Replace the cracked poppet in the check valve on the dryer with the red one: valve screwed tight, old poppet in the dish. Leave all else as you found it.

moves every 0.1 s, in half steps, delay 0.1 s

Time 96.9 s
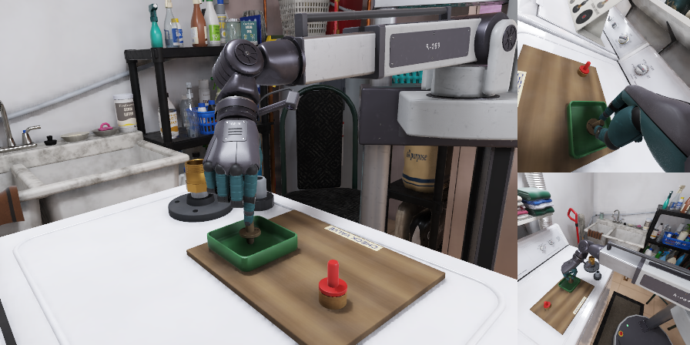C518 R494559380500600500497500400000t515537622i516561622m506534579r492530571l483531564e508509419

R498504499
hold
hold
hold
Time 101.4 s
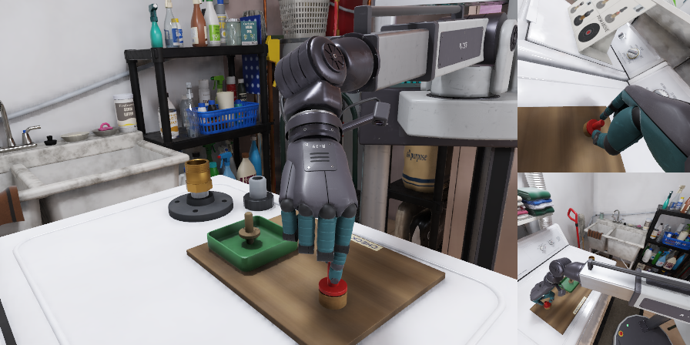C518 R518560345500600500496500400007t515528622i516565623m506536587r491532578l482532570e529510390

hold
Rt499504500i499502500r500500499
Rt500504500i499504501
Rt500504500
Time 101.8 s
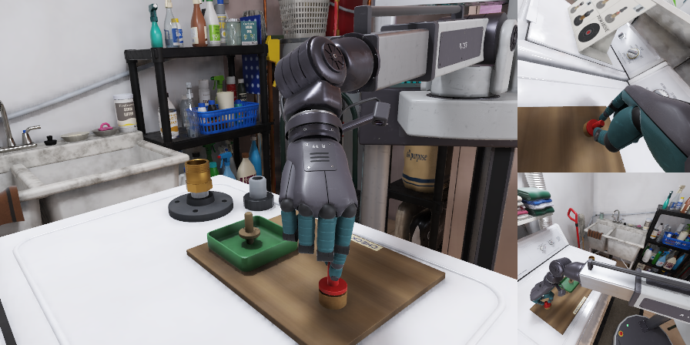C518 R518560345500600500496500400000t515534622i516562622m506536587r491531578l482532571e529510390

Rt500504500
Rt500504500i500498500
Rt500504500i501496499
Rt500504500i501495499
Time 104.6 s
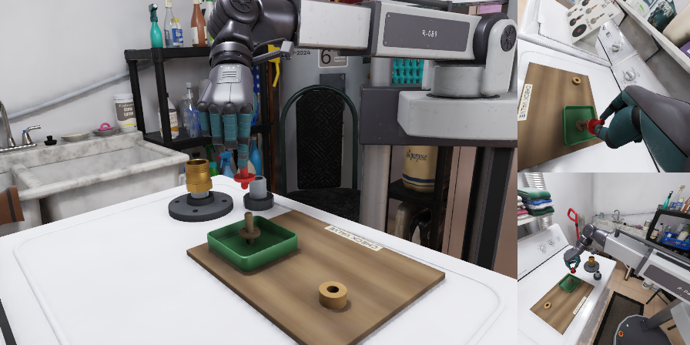C518 R491540389500600499496499400000t515539622i516563622m506534580r492529572l482531564e507493425

R436490592
R436490592
R440492590
R446496580
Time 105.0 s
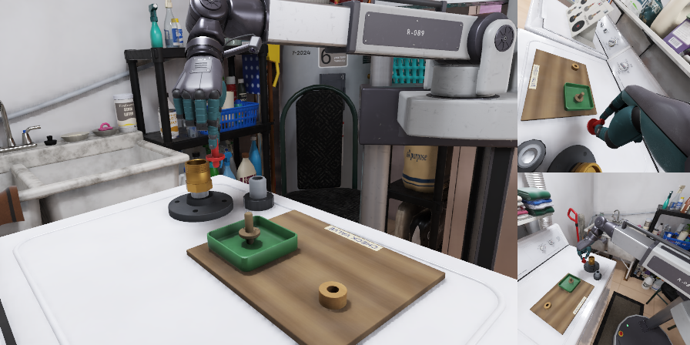C518 R478537408500600499496499400000t515539622i516563622m506534580r492529572l482531564e496491442

R452502567
R464504549
R475506533
R486504517
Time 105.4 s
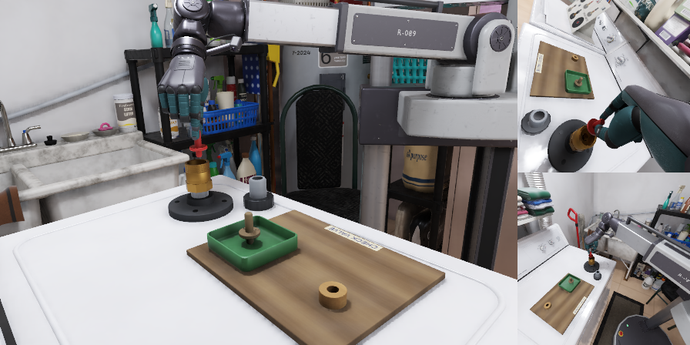C518 R470536422500600499496499400000t515539622i516563622m506534580r492529572l482531564e487490454

R493504505502500501500
hold
hold
hold
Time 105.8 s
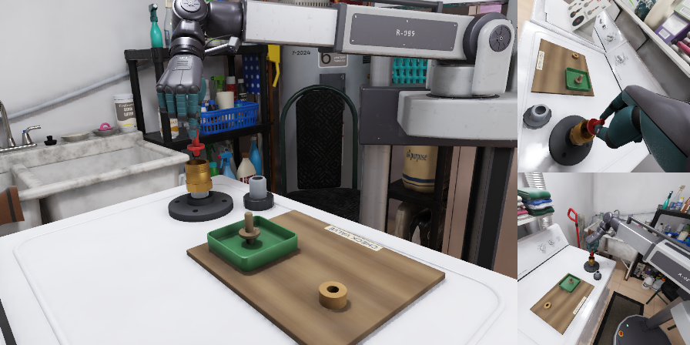C518 R469536423500600500496500400000t515539622i516563622m506534580r492529572l482531564e486490456

hold
Rt501504499m500500498r500500498l501500500
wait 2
R497506497
R497510497
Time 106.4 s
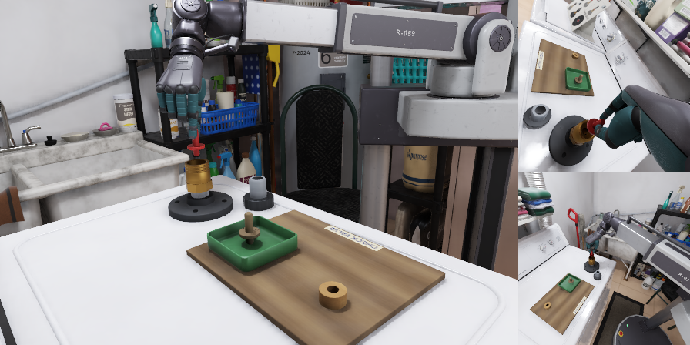C518 R469536423500600500496500400000t515539622i516563622m506534578r492530571l483531564e486490456

R497514497
R497514497
R497514497
R497514497
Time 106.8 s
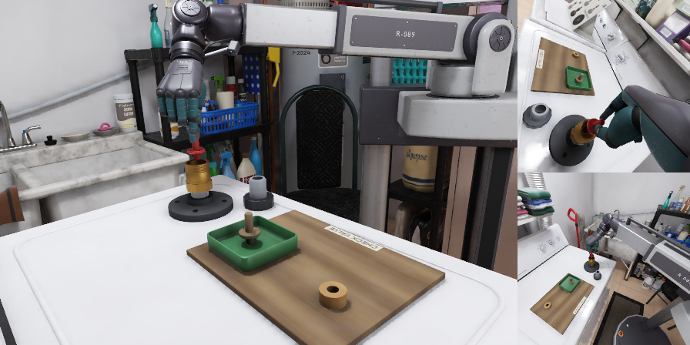C518 R469538423500600500496500400000t515539622i516563622m506534578r492530571l483531563e486492455

R497514500
R497514500
R498516499
R497516497
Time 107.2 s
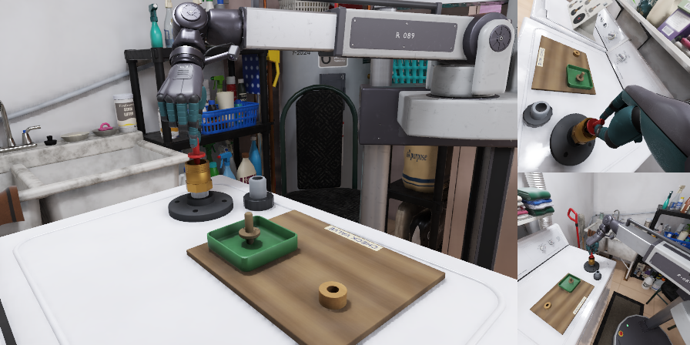C518 R469541423500600500497500400000t515539622i516563622m506534578r492530571l483531563e486493456

R497514497
R497514497
R498514499
R497514500
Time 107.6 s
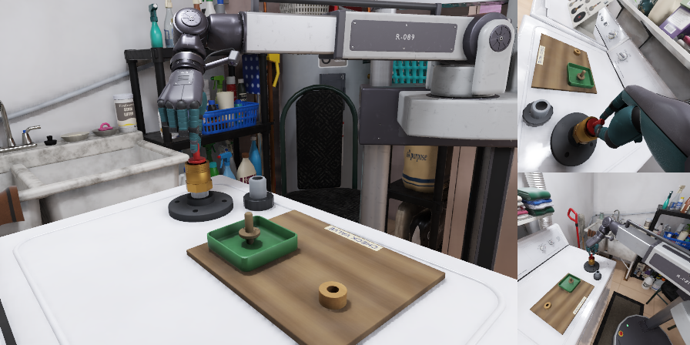C518 R469543423500600500496500400000t515539622i516563622m506534578r492530571l483531563e486495455

R497514500
R496514499
R497514497
R498514499
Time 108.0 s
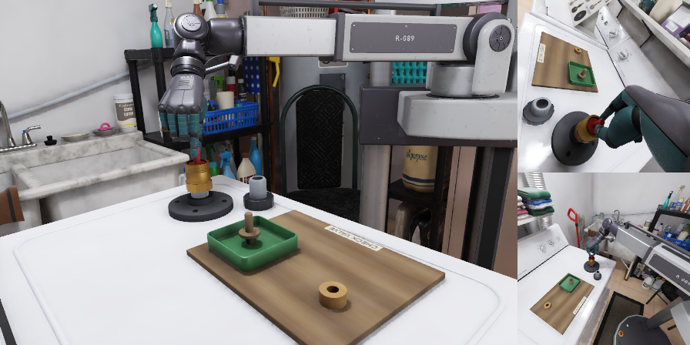C518 R469545423500600500496500400000t515539622i516563622m506534578r492530571l483531563e486497456

R498512499
R497508500
hold
hold
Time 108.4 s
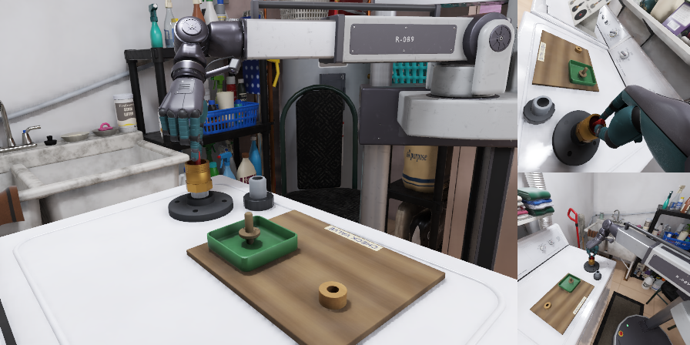C518 R469547423500600500497500400000t515539622i516563622m506534578r492530571l483531563e486499456

hold
Rt500502499i500498500r500500499
Rt500501500i500501500r500500499l499500500
Rt500499500r499500500l499500500
R497502497t500499500r499500500l501500500
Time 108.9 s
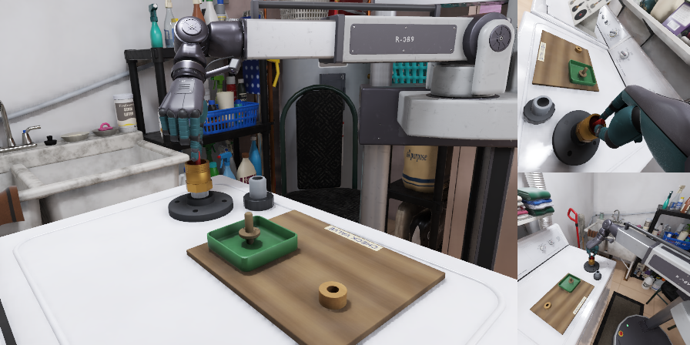C518 R469546423500600500497500400000t515539622i516564622m506534578r492530571l482531563e486499456

R497496497t500498500i500501500r500500501l501500500
R498490499r501500500
R498480499t500495500i500505500m500500501l500500501
R498472499t500488500i499511501m500501503r500501503l500501502
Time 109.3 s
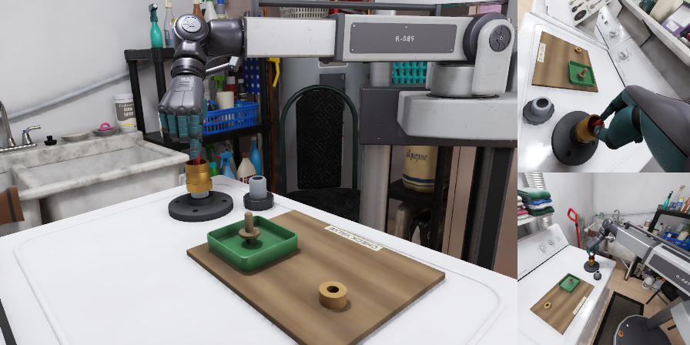C518 R469545423500600500496500400000t515537622i516564622m506534578r492530572l482531563e486497456

R497470497t500483500i499515501l500500504
R496476499t500483500i500516500m500501503l500500504
R496488499t500485500i500514499m500501503r499501504l500501505
Rt500487500i500513499m500501503l500501502
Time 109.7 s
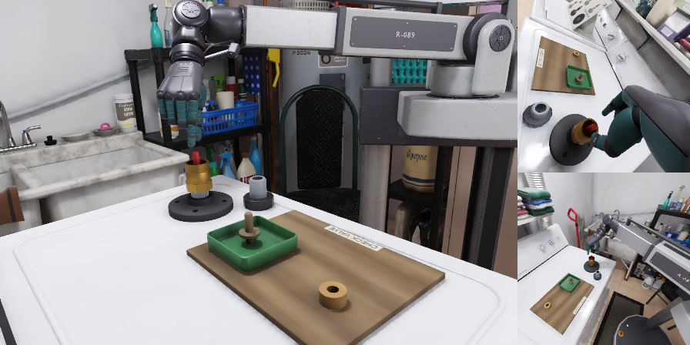C518 R469539423500600500496500400021t515521622i515579623m506535581r492530574l482531567e486492456

R498504499t500488500i500512498m500501503l500501502
Rt500488500i500511498l500501502
Rt500491500i500508498m500500503
Rt500494500m500500502
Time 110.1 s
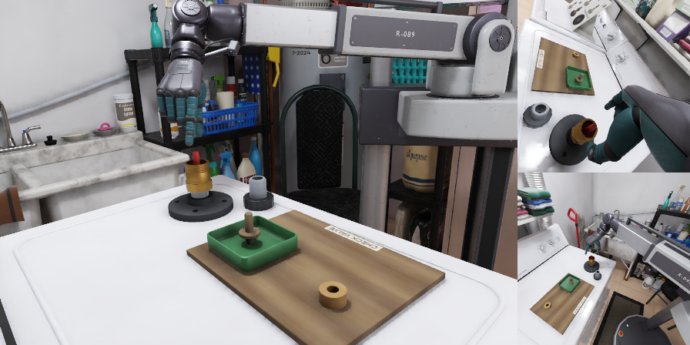C518 R469538423500600500496500400044t515506622i515595621m506536585r491531578l482532569e486491456

Rt500495500i502503499m499504509
Rt500494500i505503500m498515524
Rt500492499i506504499m499543534
Rt500492499i506503499m501560527
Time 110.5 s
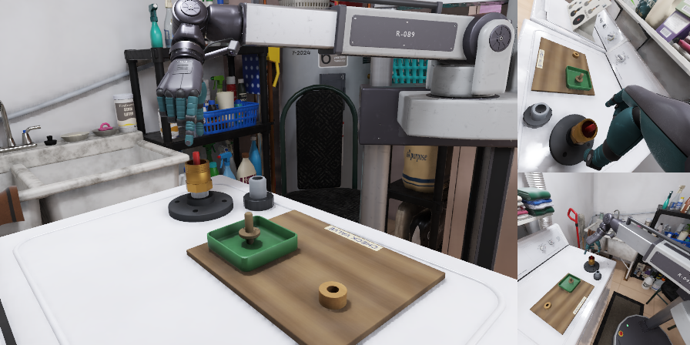C518 R469538423500600500496500400057t515498622i517600620m506540596r491531578l482532570e486491456

Rt500495500m502551513
Rt500497500m502530502
Ri501501500m501512499
hold
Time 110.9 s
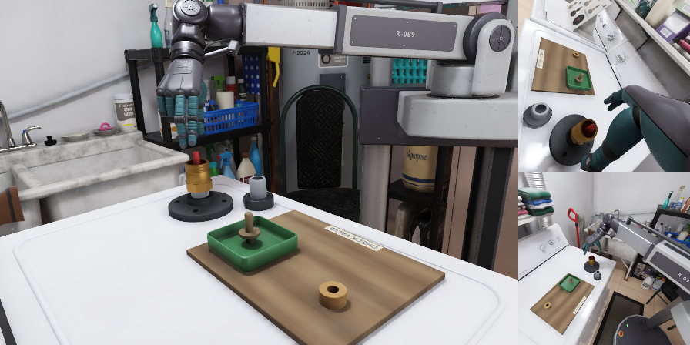C518 R469538423500600500496500400093t515490622i523603619m506601623r491531578l482532570e486491456

R505504497t500503500i501498501m500497500
R525506498t500507500i500494502m500493500
R549506497t500510500i500491503m500490500
R572508498t500511500i500490503m500489500
